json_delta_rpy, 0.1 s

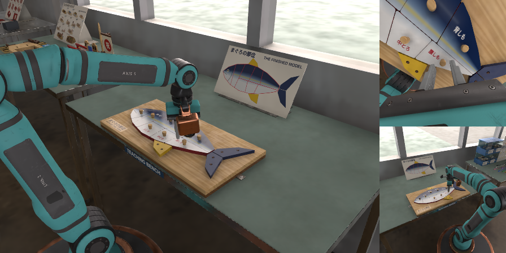R 416 -145 81, 0 0 -100, 65 -76 0, 33. Base. Camera -371 -709 663, 72 49 -49, 55 -83 -3

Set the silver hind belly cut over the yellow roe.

{"arm": {"position": {"x": 3.1, "y": 3.7, "z": 19.1}, "grip": 0.50}}
